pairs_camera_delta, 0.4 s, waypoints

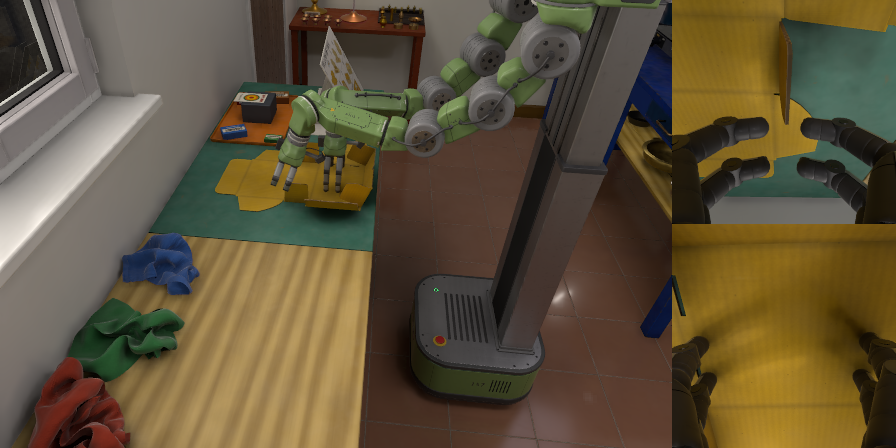R -5 -155 1585, -2 78 62, -11 62 -78, 126, tips 18 -73 147, 18 73 147, -18 73 147, -18 -73 147. L -159 -121 1444, -36 71 61, -11 61 -78, 23, tips 19 20 130, 18 -19 130, -18 -19 130, -18 19 130. Base. Camera 877, 2 -78 -62

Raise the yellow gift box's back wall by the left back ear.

R: position x=+2 y=+9 z=+9 rotation rx=+0.1 ry=+0.3 rz=-0.1 grip=-12 thumb thumb_x=-1 thumb_y=+6 thumb_z=+2 index index_x=+0 index_y=-7 index_z=+2 middle middle_x=+0 middle_y=-3 middle_z=+1 ring ring_x=+0 ring_y=+3 ring_z=+2 | L: position x=-2 y=+22 z=+16 grip=-9 thumb thumb_x=+0 thumb_y=-5 thumb_z=+0 index index_x=+0 index_y=+4 index_z=+0 middle middle_x=+0 middle_y=+5 middle_z=+0 ring ring_x=+0 ring_y=-5 ring_z=+0 | base forward=+0 left=+0 turn_left=+0.0
